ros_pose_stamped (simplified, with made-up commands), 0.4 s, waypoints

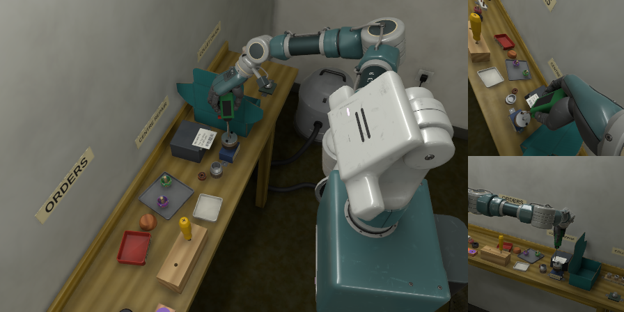R 351 -539 271, -1 0 -100, 95 31 -1, 35, tips 19 22 124, 21 73 126, 3 71 125, -13 70 121, -28 68 109. Base. Camera 221 311 1185, 8 -59 -81, -99 -12 0
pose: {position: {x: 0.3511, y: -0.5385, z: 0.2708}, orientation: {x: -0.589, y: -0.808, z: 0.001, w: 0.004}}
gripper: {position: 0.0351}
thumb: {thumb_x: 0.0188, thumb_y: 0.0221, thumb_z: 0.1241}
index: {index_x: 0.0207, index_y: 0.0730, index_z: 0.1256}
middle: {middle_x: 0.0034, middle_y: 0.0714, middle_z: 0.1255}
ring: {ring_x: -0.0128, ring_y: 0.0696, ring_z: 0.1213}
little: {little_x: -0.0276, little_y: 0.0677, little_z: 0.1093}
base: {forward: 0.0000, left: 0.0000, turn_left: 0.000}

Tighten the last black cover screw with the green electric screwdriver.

pose: {position: {x: 0.3548, y: -0.5381, z: 0.2665}, orientation: {x: -0.589, y: -0.808, z: 0.000, w: 0.001}}
gripper: {position: 0.0199}
thumb: {thumb_x: 0.0200, thumb_y: 0.0652, thumb_z: 0.1053}
index: {index_x: 0.0200, index_y: 0.0450, index_z: 0.1166}
middle: {middle_x: 0.0048, middle_y: 0.0586, middle_z: 0.1211}
ring: {ring_x: -0.0124, ring_y: 0.0647, ring_z: 0.1203}
little: {little_x: -0.0275, little_y: 0.0673, little_z: 0.1093}
base: {forward: -0.0003, left: -0.0002, turn_left: 0.000}
